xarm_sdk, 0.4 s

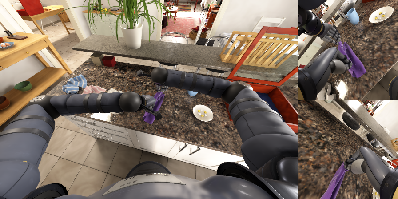R 565 -117 79, 0 0 -100, 90 -43 0, 0, tips 14 42 125, 22 51 126, 2 47 126, -13 47 122, -28 49 109. L 410 -39 80, 1 0 -100, -79 61 -1, 0, tips 14 -46 123, 21 -51 126, 5 -47 125, -13 -47 122, -27 -49 109. Base. Head -6 52. Camera 125 -8 546, 62 -6 -78, -10 -100 0
right.set_servo_cartesian([565.5, -116.7, 78.9, 179.9, 0.1, 64.4])
right.set_gripper_position(0)
right.move_thumb(14.2, 41.8, 124.8)
right.move_index(22.0, 50.7, 125.8)
right.move_middle(2.1, 47.4, 125.6)
right.move_ring(-12.9, 47.2, 121.8)
right.move_little(-27.9, 49.0, 109.2)
left.set_servo_cartesian([409.7, -38.5, 80.0, -179.6, 0.3, -127.6])
left.set_gripper_position(0)
left.move_thumb(13.8, -45.9, 123.4)
left.move_index(20.6, -50.8, 125.8)
left.move_middle(4.6, -47.4, 124.7)
left.move_ring(-13.0, -47.5, 122.0)
left.move_little(-27.1, -48.9, 108.7)
base.move(0.0, 0.0, 0.0)
head.move(-5.7, 51.7)

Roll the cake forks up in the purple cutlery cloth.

right.set_servo_cartesian([557.3, -138.4, 72.0, 179.9, 0.1, 64.3])
right.move_thumb(18.6, 72.3, 110.3)
right.move_index(19.5, 33.6, 117.8)
right.move_middle(5.0, 38.5, 120.8)
right.move_ring(-12.9, 47.4, 121.8)
right.move_little(-27.7, 49.7, 109.2)
left.set_servo_cartesian([401.5, -60.1, 73.3, -179.5, 0.2, -127.7])
left.move_thumb(18.6, -71.0, 110.3)
left.move_index(19.2, -33.0, 117.9)
left.move_middle(4.9, -40.4, 121.3)
left.move_ring(-13.0, -47.4, 122.0)
left.move_little(-27.5, -49.3, 109.2)
